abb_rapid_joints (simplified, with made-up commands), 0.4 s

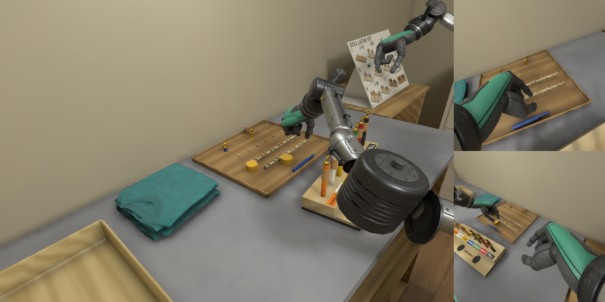R joints 142 60 -90 68 129 -82 9, 613 -285 231, -20 54 -82, 94 34 0, 11, tips 15 29 125, 15 65 126, 6 43 74, -10 41 66, -21 39 59. L joints 133 33 -96 84 85 -59 66, 702 41 93, 2 -38 -93, -100 -5 -1, 6, tips 15 -31 124, 16 -62 126, 6 -43 74, -10 -40 66, -22 -39 59. Torso joints 71. Base. Camera 253 737 489, 66 -57 -48, -68 -73 -7
T_ROB_R: MoveAbsJ [142.3,59.6,-90.5,68.3,129.5,-82.2,8.7], v10, fine, tool0;
T_ROB_R: g_MoveTo 10.7;
T_ROB_R: Set_thumb [15.1,28.5,124.6];
T_ROB_R: Set_index [15.2,65.5,125.7];
T_ROB_R: Set_middle [5.9,43.0,73.7];
T_ROB_R: Set_ring [-9.8,40.6,65.8];
T_ROB_R: Set_little [-21.2,39.4,59.2];
T_ROB_L: MoveAbsJ [132.6,33.3,-96.2,84.1,84.9,-58.9,66.0], v10, fine, tool0;
T_ROB_L: g_MoveTo 6.3;
T_ROB_L: Set_thumb [15.1,-31.5,124.4];
T_ROB_L: Set_index [15.6,-62.4,125.7];
T_ROB_L: Set_middle [6.4,-43.3,74.0];
T_ROB_L: Set_ring [-10.3,-39.9,66.1];
T_ROB_L: Set_little [-21.7,-38.7,59.1];
Set_torso [70.5];
Set_base [0.0,0.0,0.0];

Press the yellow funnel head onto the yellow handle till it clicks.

T_ROB_R: g_MoveTo 10.5;
T_ROB_R: Set_thumb [15.1,28.6,124.6];
T_ROB_R: Set_index [14.3,65.6,124.8];
T_ROB_R: Set_middle [5.7,43.2,74.0];
T_ROB_R: Set_ring [-9.8,40.7,65.3];
T_ROB_R: Set_little [-20.9,39.3,59.2];
T_ROB_L: MoveAbsJ [130.0,30.6,-96.2,80.2,83.7,-55.9,65.6], v80, fine, tool0;
T_ROB_L: g_MoveTo 6.5;
T_ROB_L: Set_thumb [15.1,-31.3,124.5];
T_ROB_L: Set_index [15.5,-62.2,125.7];
T_ROB_L: Set_middle [6.4,-43.4,74.1];
T_ROB_L: Set_ring [-10.4,-40.1,66.0];
T_ROB_L: Set_little [-21.3,-39.0,58.3];
Set_base [0.1,0.0,0.0];
